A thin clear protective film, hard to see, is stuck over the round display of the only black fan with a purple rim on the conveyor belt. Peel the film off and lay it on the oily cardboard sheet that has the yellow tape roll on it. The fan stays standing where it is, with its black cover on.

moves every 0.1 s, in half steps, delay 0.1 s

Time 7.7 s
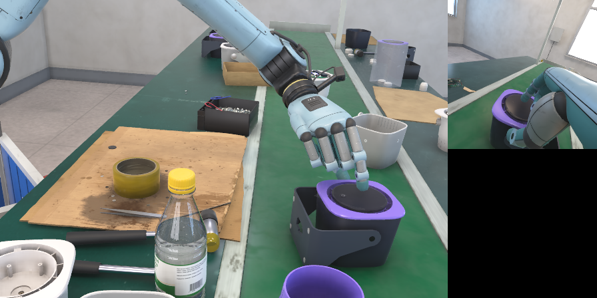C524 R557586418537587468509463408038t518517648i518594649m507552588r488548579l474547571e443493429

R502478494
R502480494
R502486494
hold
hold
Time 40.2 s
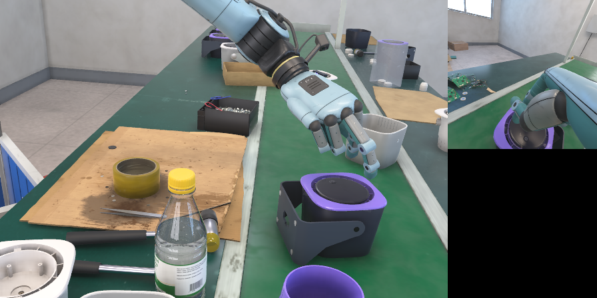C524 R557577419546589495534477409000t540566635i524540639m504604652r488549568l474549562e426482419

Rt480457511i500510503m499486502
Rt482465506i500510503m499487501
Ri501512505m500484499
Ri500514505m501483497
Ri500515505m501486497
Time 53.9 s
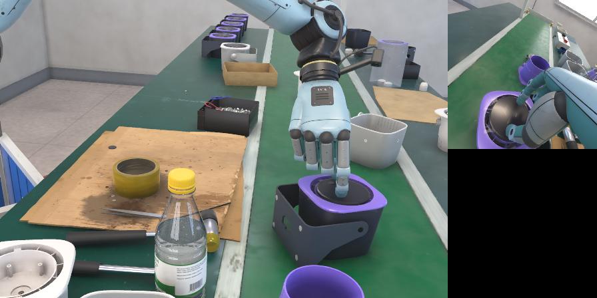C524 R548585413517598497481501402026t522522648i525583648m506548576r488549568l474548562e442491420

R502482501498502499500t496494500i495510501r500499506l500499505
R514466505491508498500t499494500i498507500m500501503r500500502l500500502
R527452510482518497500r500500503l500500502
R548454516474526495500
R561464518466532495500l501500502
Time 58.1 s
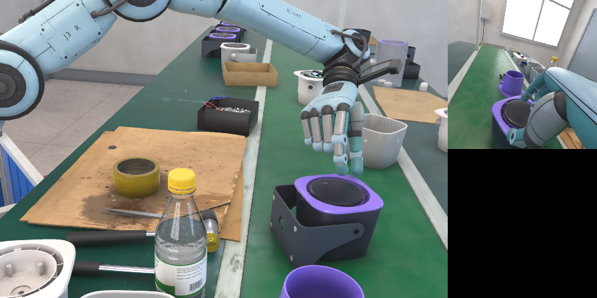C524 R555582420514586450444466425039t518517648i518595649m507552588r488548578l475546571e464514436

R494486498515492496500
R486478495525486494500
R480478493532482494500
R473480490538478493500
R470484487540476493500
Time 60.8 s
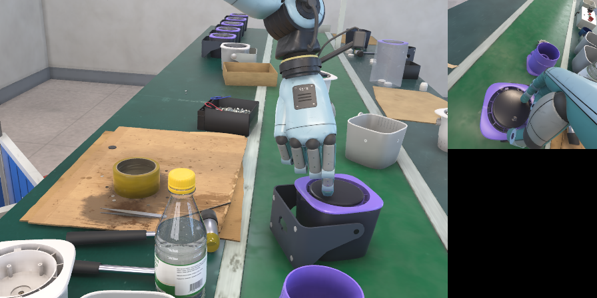C524 R545583415528593523492526404037t518517648i518592649m507552588r488548578l475546571e428483413

R506502489500468500500i500504500
R507502490500470500500i500504500
R506502492501478498500
R504502495501488498500i500505500
Ri501505500
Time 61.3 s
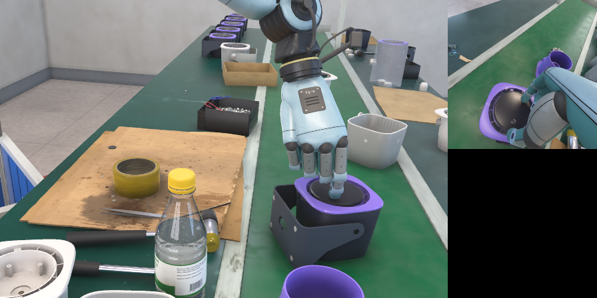C524 R546583414523593527511525404038t518517648i517593649m507552588r488548578l475546571e426482411

hold
hold
hold
R500484497502498501500
R498466493500492503500
R496456489500480507500
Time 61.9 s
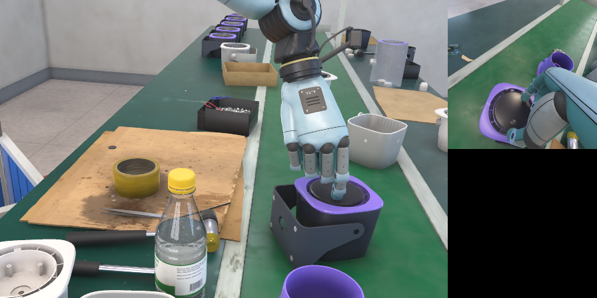C524 R546582413522593528513526404039t518517648i518597649m507552588r488548578l475546571e425481411

R494458488497466510500i500498500
R495466484495456514500i500497500
R493470482495452514500
R493472480493450512500
R490474480490450510500
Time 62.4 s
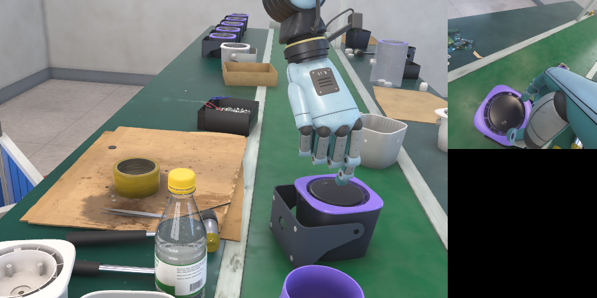C524 R544575411508595529534525409039t518517648i518595649m507552588r488548578l475546571e422480408

R490478477488450509500
R487480478488450506500
R484484475488450503500
R482486474487450500500
R480488473487452498500
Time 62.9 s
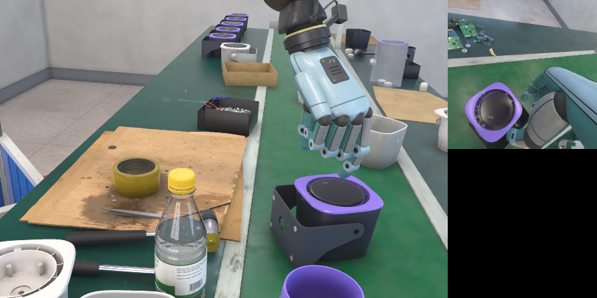C524 R541571406494597522562521425039t518517648i518595649m507552588r488548578l475546571e419478406

R480490473488452493500
R480494473490452490500
R480498473491450488500
R480500473494452485500
R479502474496452482500
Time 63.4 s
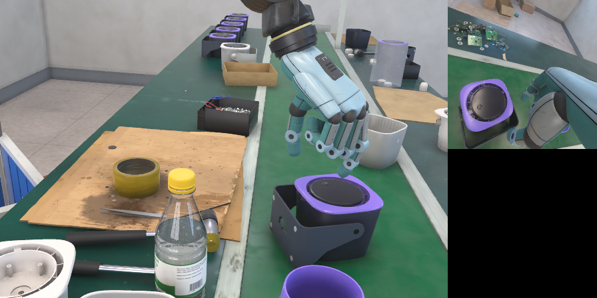C524 R537570400493599512585513449039t518517648i518595649m507552588r488548578l475546571e411476403

R479506474498452479500
R480508477500454477500
R483512480502458477500
R486512482504462478500
R488512483506464479500
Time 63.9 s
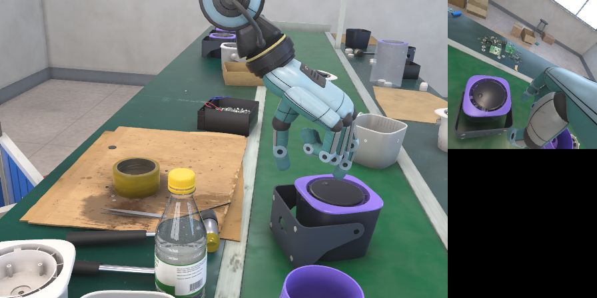C524 R534571396503599511598500478039t518517648i518595649m507552588r488548578l475546571e402474401

R491512486507466480500
R494516485507468480500
R494514488507468480500
R497516490509470482500
R498514493508472483500
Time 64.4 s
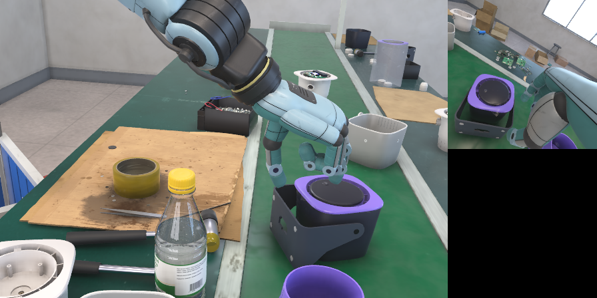C524 R532574393512598517599487501039t518517648i518595649m507552588r488548578l475546571e399474398

R499512494508478486500
R500506497506484489500
hold
hold
hold
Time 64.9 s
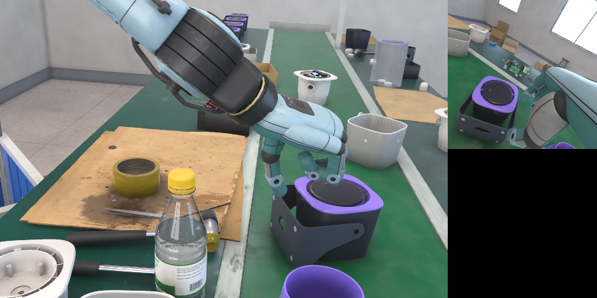C524 R532576393517596523597480513039t518517648i518595649m507552588r488548578l475546571e400477396

hold
hold
R510514517503500490500e499518502
R518528533504498481500
R525540546508498473500
R528544549506500472500
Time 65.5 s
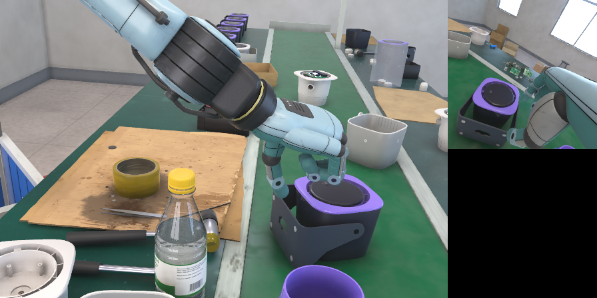C524 R534578395521595524596475513039t518517648i518595649m507552588r488548578l475546571e401479396

R526544539504500478500
R522542531
R520534523
R520522520
R518506513
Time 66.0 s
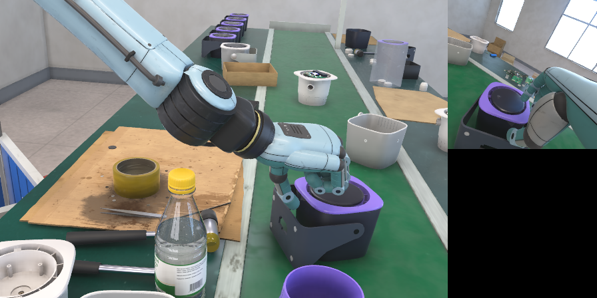C524 R539586403533591527592463513039t518517648i518595649m507552588r488548578l475546571e404487397

R513496510
R510486507
R506480505
R505480506
R505480504
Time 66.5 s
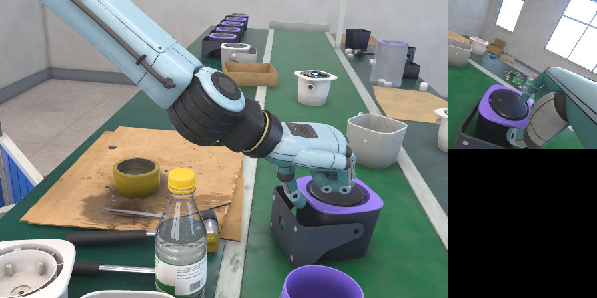C524 R542585405533590527592463513039t518517648i518595649m507552588r488548578l475546571e405488397

R505486504
hold
hold
hold
R498500499502500501500t500501500i500498500
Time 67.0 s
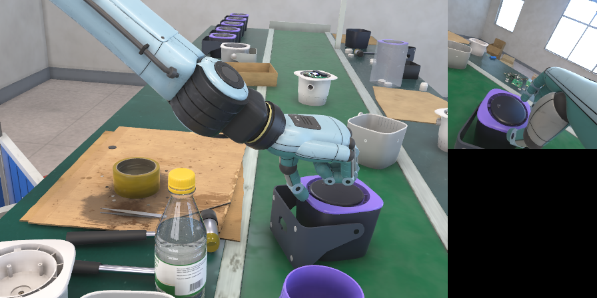C524 R543583406533590527592463513039t518517648i518595649m507552588r488548578l475546571e405487398

R497500500t500505500i500495500
R496502499504500501500
Rt500504500i500495500
R496502499504498501500t500504500i500495500
R494500501i500495500
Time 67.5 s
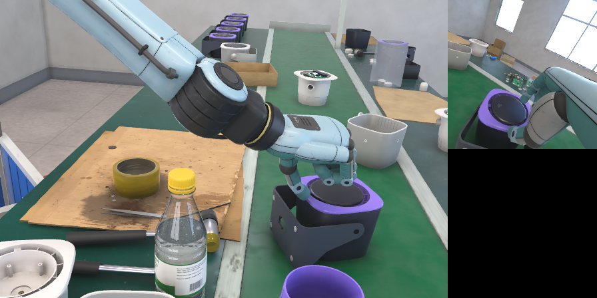C524 R542583406533590528592463512031t518522648i518590649m507552588r488548578l475546571e405487397

R494502501503498502500t500504500i499495500
R494500501503498502500t500504500i499495500
R496502499503498502500t500504500i500495500
R496500499t500504500i500494500
R494502501504498501500t500505500i500494500
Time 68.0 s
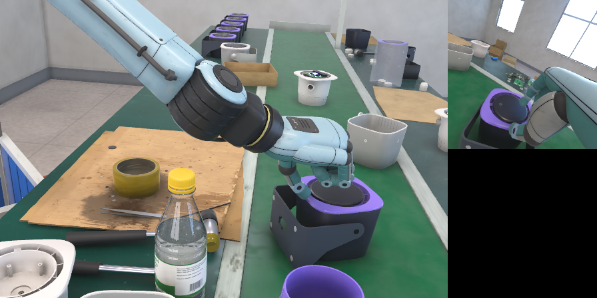C524 R541583406531590531592464513022t518527648i518583649m507552588r488548578l475546571e405486397

Rt500505500i500494500
R494502501504500501500t500505500i500494500
R496500499503500502500t500505500i501494500
R496500499503500502500t500505500i501494500
R496502499503498502500t500505500i501494500
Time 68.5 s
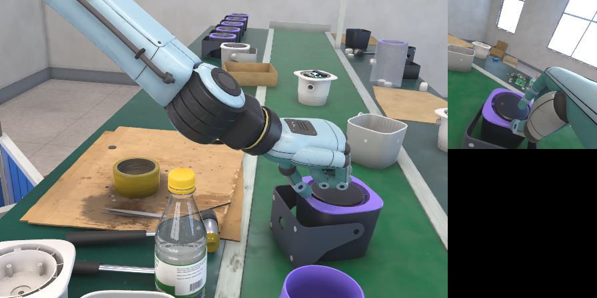C524 R540583406530589533592464512011t518534648i518574650m507552588r488548578l475546571e405486397

Rt500505500i500494500
R496502499503498502500t500505500i500494500
R494502501t499505500i500494500
R494502501504498501500t500505500i501495500
Rt500505499
